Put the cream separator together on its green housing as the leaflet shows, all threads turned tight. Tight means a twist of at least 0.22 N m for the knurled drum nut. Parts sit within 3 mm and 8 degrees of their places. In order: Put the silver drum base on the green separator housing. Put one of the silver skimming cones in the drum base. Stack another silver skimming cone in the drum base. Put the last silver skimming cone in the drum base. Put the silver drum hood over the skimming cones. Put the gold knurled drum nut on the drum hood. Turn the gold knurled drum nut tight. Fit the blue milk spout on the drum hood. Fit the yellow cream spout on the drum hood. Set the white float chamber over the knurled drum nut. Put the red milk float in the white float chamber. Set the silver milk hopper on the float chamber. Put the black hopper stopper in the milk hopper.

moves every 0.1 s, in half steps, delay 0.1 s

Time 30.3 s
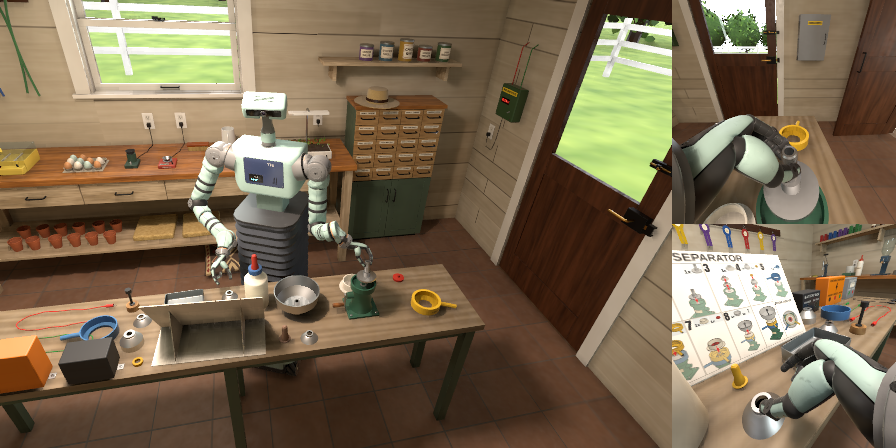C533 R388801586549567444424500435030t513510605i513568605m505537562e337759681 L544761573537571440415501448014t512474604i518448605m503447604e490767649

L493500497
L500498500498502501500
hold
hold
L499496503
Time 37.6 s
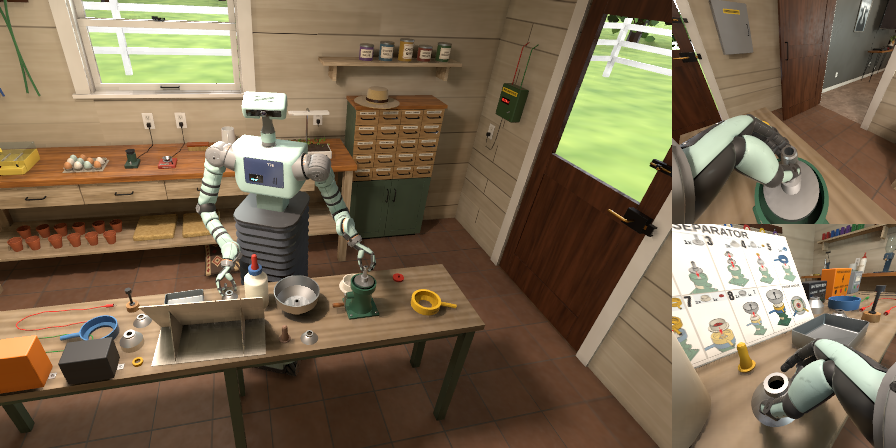C533 R394814581548567444424499434030t513510605i513568605m505537562e348763677 L544766572497574433400498502014t512474604i518449605m504447605e518759672

hold
hold
hold
L500496500502518499500
L503496501502536499500e566458537
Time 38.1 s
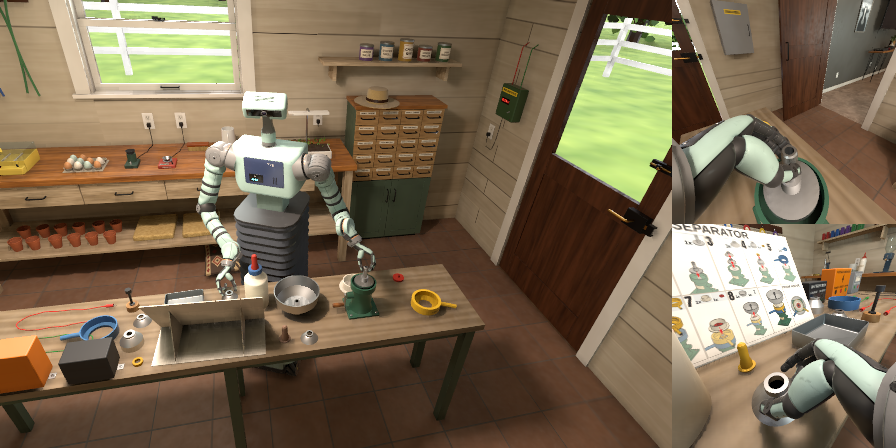C533 R394814581548567444424499434030t513510605i513568605m505537562e348763677 L544767571496574433400498504013t513474604i519449605m504447605e517760671

L506496501500542500500
L506496501498542501500
L503494501498544501500
L502494499500540500500
L500494500500524500500
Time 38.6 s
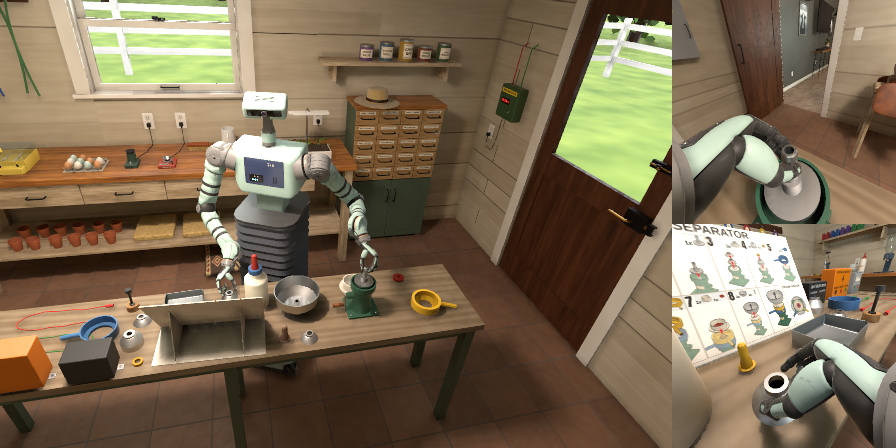C533 R394814581548567444424499434030t513510605i513568605m505537562e348763677 L544767571471575440409498542013t513474604i519448605m504447605e535746681

hold
L497496499
hold
L497496499498504501500t501489497m500505498
L499496498500518500500
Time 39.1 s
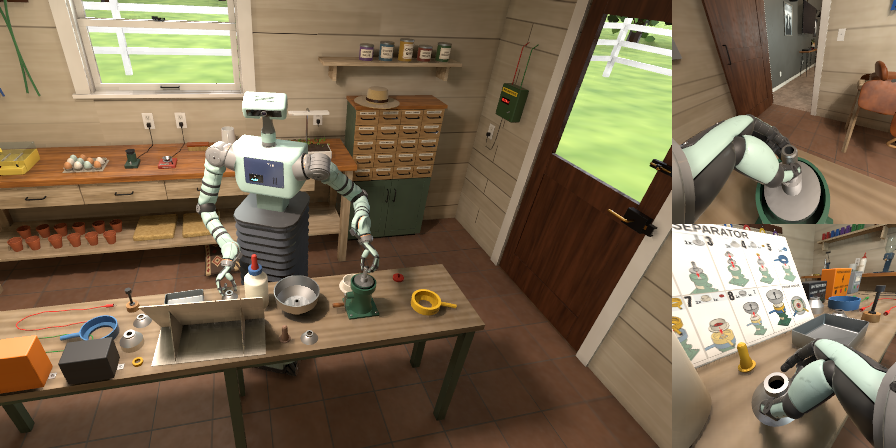C533 R394814581548567444424499434030t513510605i513568605m505537562e348763677 L544766571466574443413498549013t513474604i519448605m504447605e540741682

L502496499500534500500
L503496498500540500500e565414494
L502496496500542500500
L501496497500542500500
L499496498498540501500
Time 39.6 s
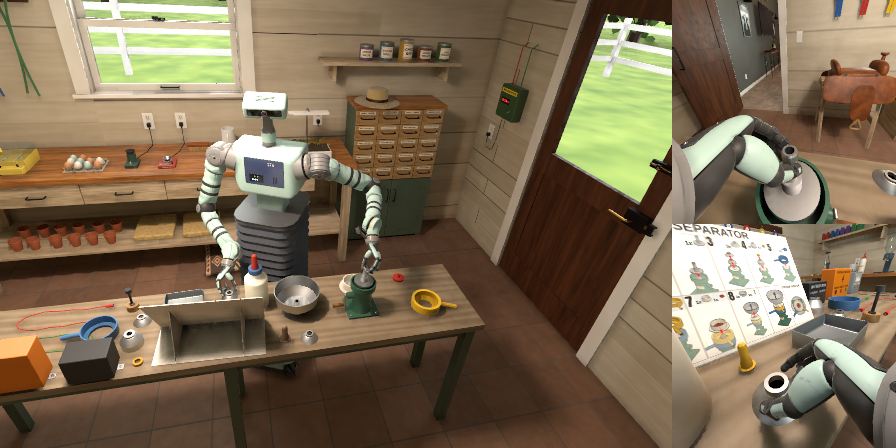C533 R394814581548567444424499434030t513510605i513568605m505537562e348763677 L544766571449575457433497574013t514474604i519449605m504448604e553724681

L504498495500534500500e544396446
L506498494502530499500e501510483
L499496498500526500500e481564507
L492496503498516501500
hold
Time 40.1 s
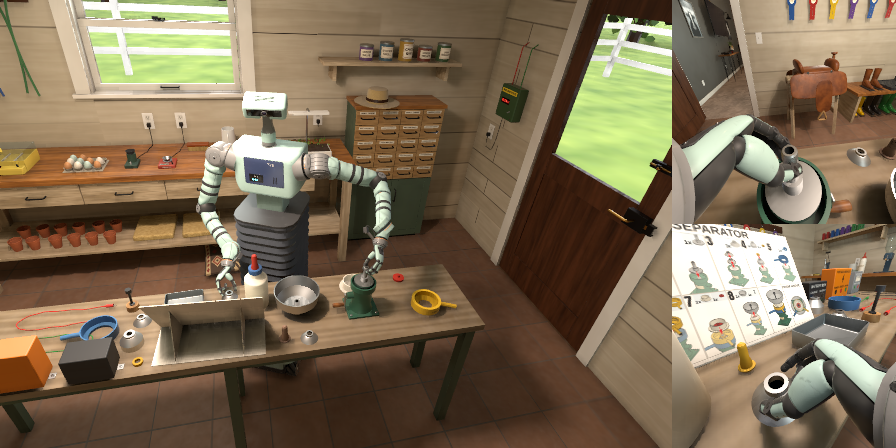C533 R394814581548567444424499434030t513510605i513568605m505537562e348763677 L544766571439575473457497590013t514475604i519449605m504448604e560713674

hold
hold
L497498502500480500500e504482507
L494498506500462500500
L492496505500456500500
L496496505500452500500
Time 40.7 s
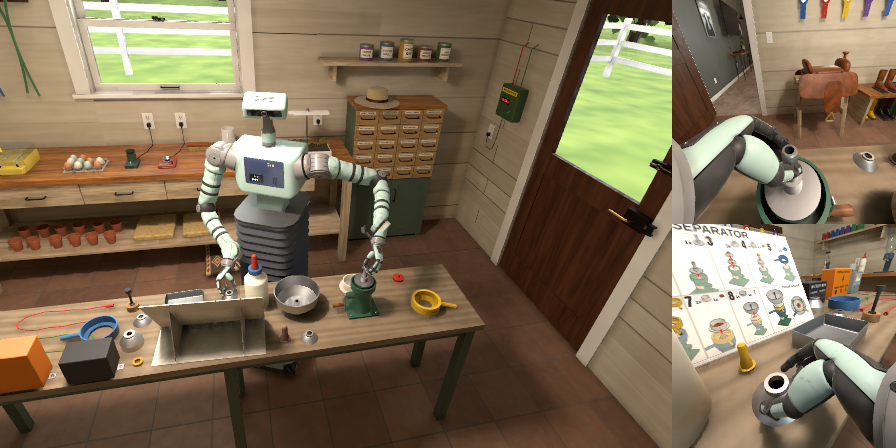C533 R394814581548567444424499435030t513510605i513568605m505537562e348763677 L544767571443575466445497584013t514474604i519449605m504448604e559712676

L498498504499452498500
L495498503499452498500
L494498502500452500500
L494496502500454500500
L496494500499472498500
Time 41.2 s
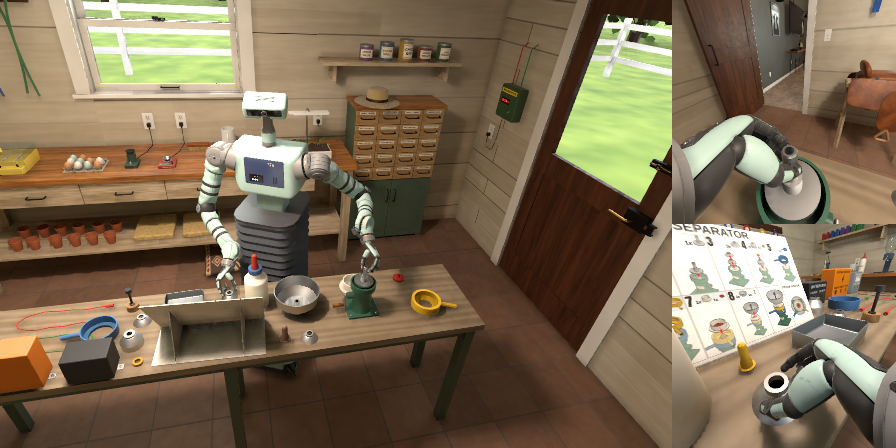C533 R394814581548567444424499435030t513510605i513568605m505537562e348763677 L544767572464575444415497552013t514475604i519449605m504448604e541740682

L497496499499490498500
L498496501
hold
L498496501500504500500
L499498498500522500500
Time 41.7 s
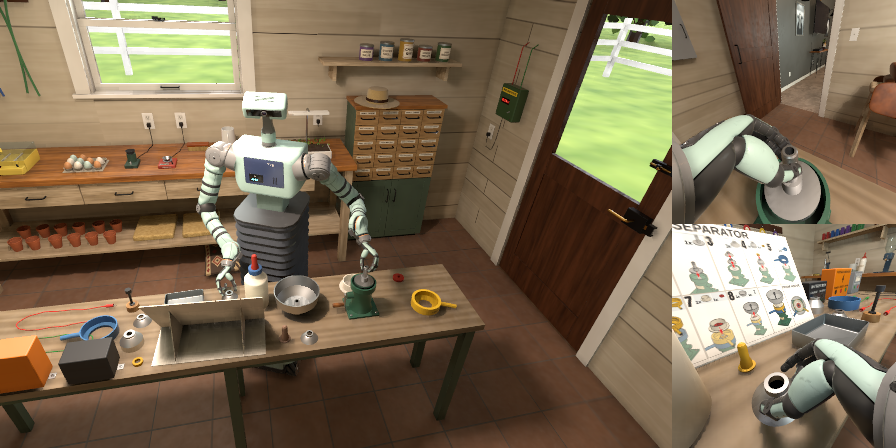C533 R394814581548567444424499434030t513510605i513568605m505537562e348763677 L544766572472575440409498540013t514475604i519449605m504448604e535746681

L501498497500540500500
L503496498500548500500
L503496498500550500500
L501496497498550501500
L499496498499548503500t499488496i499507498m500503499
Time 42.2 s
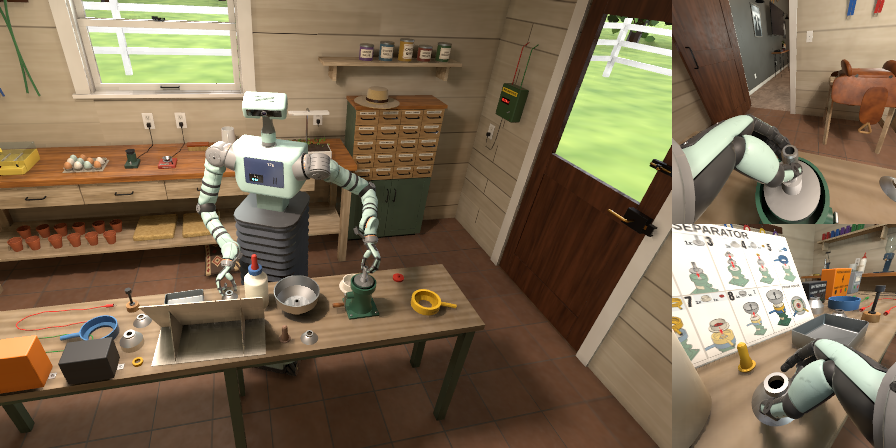C533 R394814581548567444424499434030t513510605i513568605m505537562e348763677 L544767571453575454428498569013t514475604i519449605m504448604e551728681

L501496497501540502500
L504498495502530499500e533410444
L504498495501526497500e501506487
L499496498497520499500
L496496500498510501500
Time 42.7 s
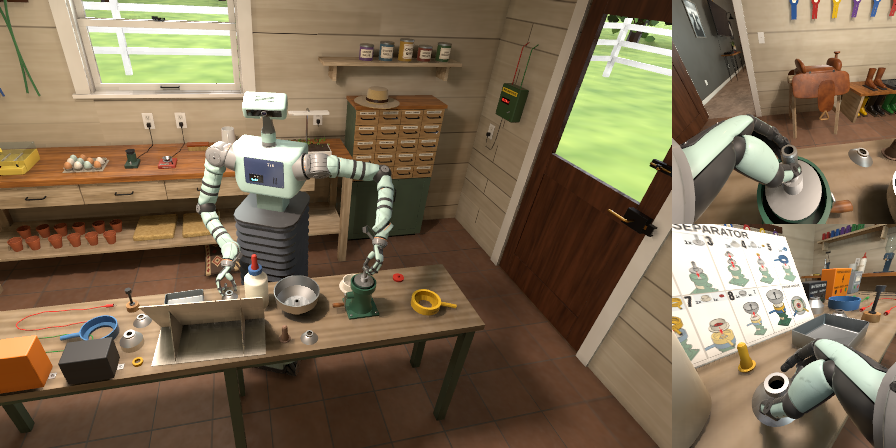C533 R394814581548567444424499434030t513510605i513568605m505537562e348763677 L544767571440575473457497590013t513474604i518448605m504448604e562704671

hold
hold
hold
L498498501500490500500
L499498503500478500500e514436482
